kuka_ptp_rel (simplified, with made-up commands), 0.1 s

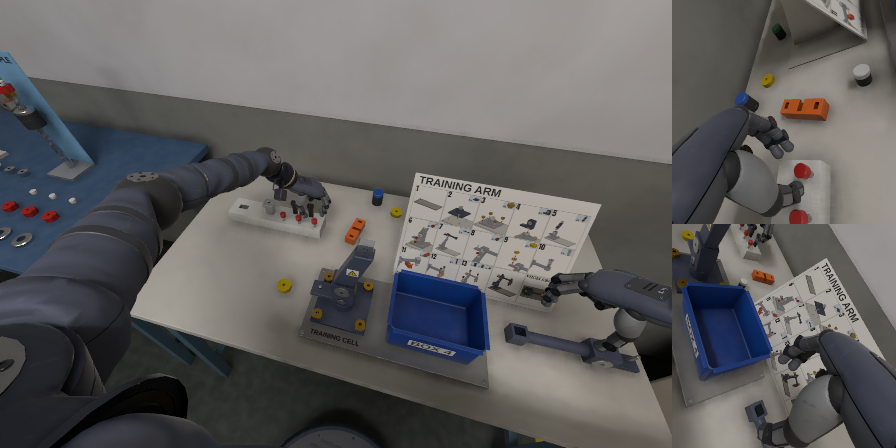R joints 77 84 -86 125 88 -47 -6, 431 -280 271, 0 0 -100, 70 71 0, 70, tips 15 4 124, 24 89 126, 7 89 125, -10 40 66, -22 39 59. L joints 69 37 -90 46 124 -48 -67, 660 286 103, 0 0 -100, -56 83 0, 34, tips 15 -22 124, 23 -71 125, 6 -71 126, -10 -40 66, -22 -39 60. Torso joints 771. Base. Head 19 48. Camera 124 26 720, 63 22 -75, 33 -94 0

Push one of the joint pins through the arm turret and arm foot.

R: PTP_REL {A1 0.00, A2 0.05, A3 0.00, A4 0.05, A5 -0.01, A6 0.01, A7 0.00}
L: PTP_REL {A1 -1.07, A2 -0.91, A3 0.75, A4 -1.74, A5 0.24, A6 0.00, A7 -1.39}
L: GRIP(33.7)
